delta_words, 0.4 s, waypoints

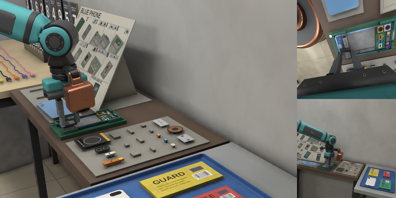R -241 461 1147, 0 100 -1, 88 0 47, 30. Camera 504, -2 34 94, 100 6 0

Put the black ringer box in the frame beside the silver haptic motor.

R left 3 down 7 away 2 tipaway 0 close 3
